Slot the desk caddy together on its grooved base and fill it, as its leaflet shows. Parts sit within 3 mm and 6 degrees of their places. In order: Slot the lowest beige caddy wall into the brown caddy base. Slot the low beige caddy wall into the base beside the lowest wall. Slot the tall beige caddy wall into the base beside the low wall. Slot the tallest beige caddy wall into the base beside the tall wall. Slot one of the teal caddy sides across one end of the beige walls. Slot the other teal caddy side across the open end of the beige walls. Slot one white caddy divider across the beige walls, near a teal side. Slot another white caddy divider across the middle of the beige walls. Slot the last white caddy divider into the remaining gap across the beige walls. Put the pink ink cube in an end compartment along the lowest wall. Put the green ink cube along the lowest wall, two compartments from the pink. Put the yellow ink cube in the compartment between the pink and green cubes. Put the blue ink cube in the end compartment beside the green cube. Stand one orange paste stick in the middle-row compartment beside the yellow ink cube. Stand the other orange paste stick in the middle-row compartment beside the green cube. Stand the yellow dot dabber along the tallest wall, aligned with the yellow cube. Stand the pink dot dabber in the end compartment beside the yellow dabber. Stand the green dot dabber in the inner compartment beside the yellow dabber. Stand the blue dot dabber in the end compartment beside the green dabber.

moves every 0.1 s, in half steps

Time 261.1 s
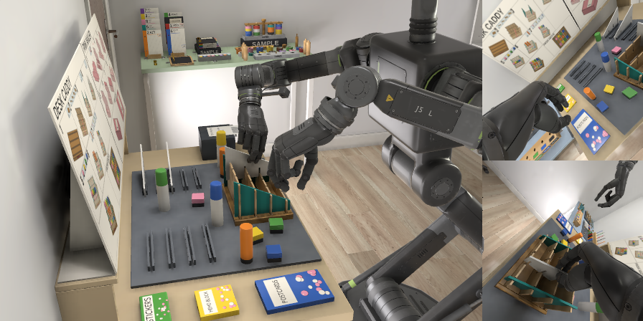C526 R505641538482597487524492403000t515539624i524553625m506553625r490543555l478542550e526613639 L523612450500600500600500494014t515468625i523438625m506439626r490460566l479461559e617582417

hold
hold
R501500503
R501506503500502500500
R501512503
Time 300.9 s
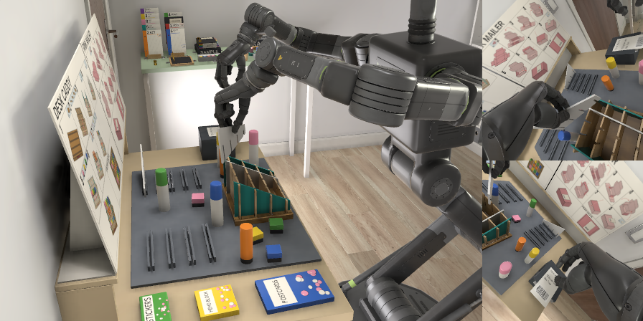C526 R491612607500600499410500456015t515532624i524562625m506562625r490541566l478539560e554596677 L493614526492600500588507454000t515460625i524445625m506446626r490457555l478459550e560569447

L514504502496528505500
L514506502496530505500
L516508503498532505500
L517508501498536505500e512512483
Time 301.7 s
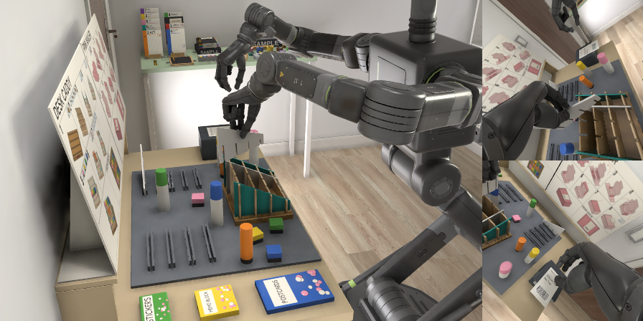C526 R491612607500600500410500456015t515532624i524562625m506562625r490541566l478539560e554595677 L498618527484599500557509418000t515460625i524445625m506446626r490457555l478459550e562575442

L519510502496538505500
L522510501496540505500
R503496497 L525510502495540507500
L525512502497538507500
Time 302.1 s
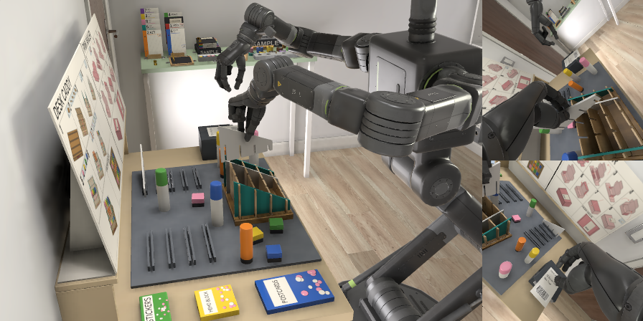C526 R491612607500600499410500456015t515532624i524562625m506562625r490541566l478539560e554595677 L502620528480598502533509406000t515460625i524445625m506446626r490457555l478459550e563580440

L527516503498528505500
L527520503497518501500e505506493
L521518503e504502495
L513514501
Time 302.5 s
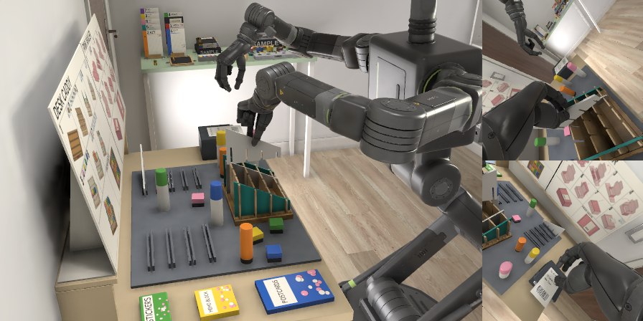C526 R491612607500600500410500456015t515532624i524562625m506562625r490541566l478539560e554595677 L506624528478598503518507402000t515460625i524445625m506446626r490457555l478459550e563582440

L507508499
hold
hold
hold
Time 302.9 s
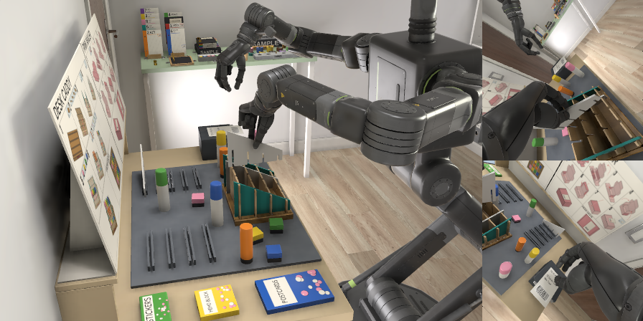C526 R491612607500600499410500456015t515532624i524562625m506562625r490541566l478539560e554595677 L507625528479598503518507402000t515460625i524445625m506446626r490457555l478459550e564583439

L503500499499506502500
L502504501499510502500
L502506501499508502500
L503506499
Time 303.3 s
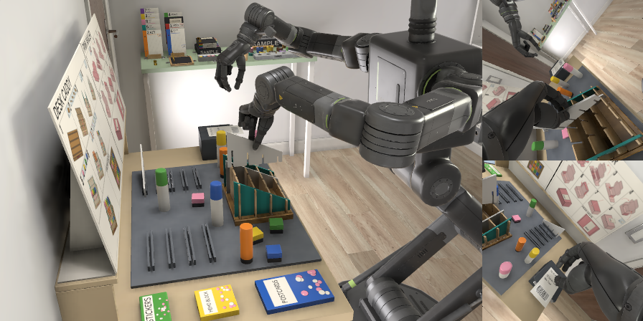C526 R491612607500600499410500456015t515532624i524562625m506562625r490541566l478539560e554595677 L507626529478597504514507401000t515460625i524445625m506446626r490457555l478459550e563584440

L503510497
L503514497
L503520499
L503524499
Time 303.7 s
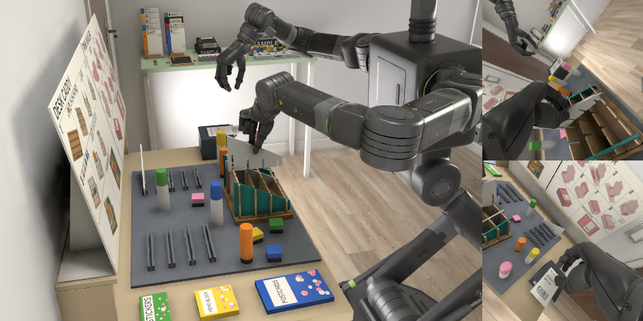C526 R491612607500600499410500456015t515532624i524562625m506562625r490541566l478539560e554595677 L507630529478597504514507401000t515460625i524445625m506446626r490457555l478459550e563586439

L503530499
L501530498
L503530499
L503526499
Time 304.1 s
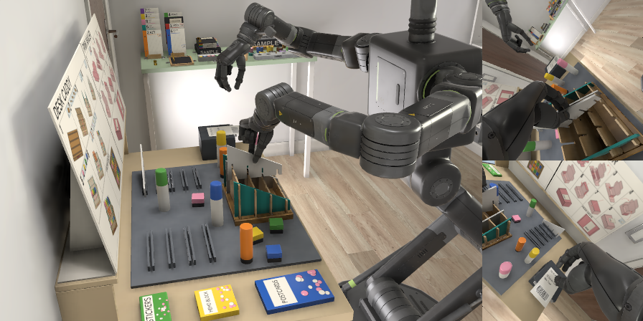C526 R491612607500600500410500456015t515532624i524562625m506562625r490541566l478539560e554595677 L507636529478597504514507401000t515460625i524445625m506446626r490457555l478459550e563589439

L503522499
L503518497e500502500
L503514499
L503510499
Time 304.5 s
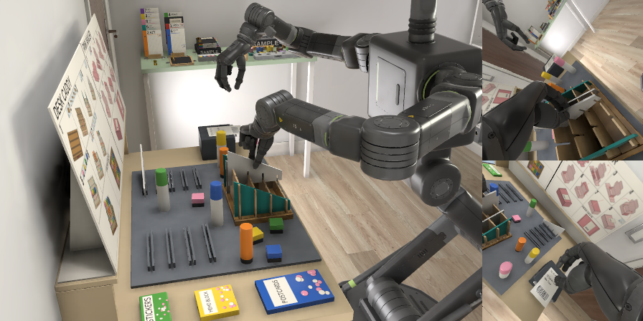C526 R491612607500600499410500456015t515532624i524562625m506562625r490541566l478539560e554595677 L507640529478597504514507401000t515460625i524445625m506446626r490457555l478459550e563590439

L503508499
hold
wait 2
L501500498
L501504498
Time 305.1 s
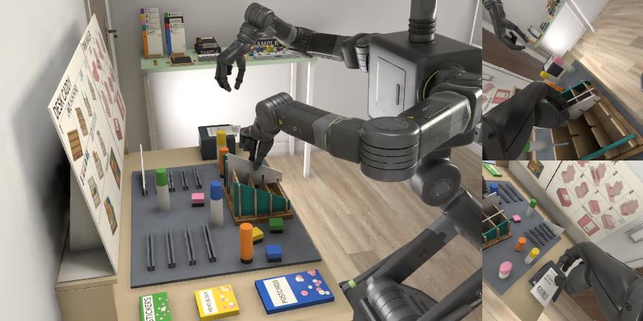C526 R491612607500600499410500456015t515532624i524562625m506562625r490541566l478539560e554595677 L507641529478597504514507401000t515460625i524445625m506446626r490457555l478459550e563591439

L501512498t502481492i499506498m499511494
L503516499
L503518499
L503518499
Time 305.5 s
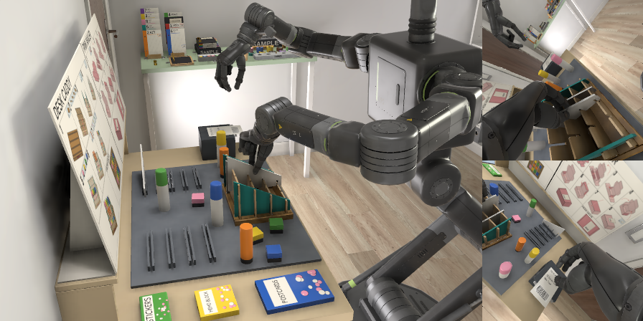C526 R491612607500600499410500456015t515532624i524562625m506562625r490541566l478539560e554595677 L507644529478597504514507401000t515459624i524445626m507446626r490457555l478459550e563592440

L503518499
L503518499
L503518499
L503518499
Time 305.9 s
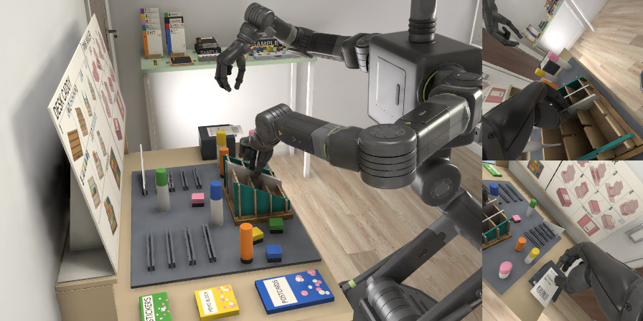C526 R491612607500600499410500456015t515532624i524562625m506562625r490541566l478539560e554595677 L507648529478597504514507401000t515459624i524445626m507446626r490457555l478459550e563595440

L503516499
L503514499
hold
hold
